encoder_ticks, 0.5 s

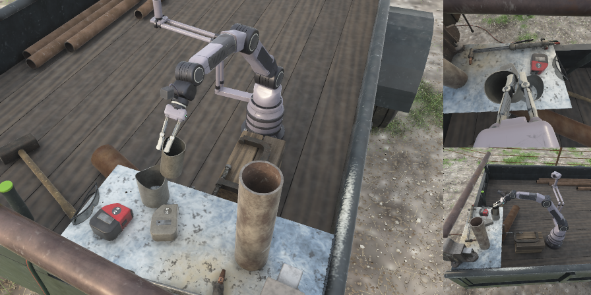R joints 11 36 54 12 38 150, 668 -103 1082, 80 -3 -61, 12 -97 21, 7. Camera 1220 271 1735, -65 -26 -71, -37 93 0
2172,2462,2661,2179,2480,3760,7

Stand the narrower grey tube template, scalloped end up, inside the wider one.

2244,2596,2403,2193,2630,3876,0
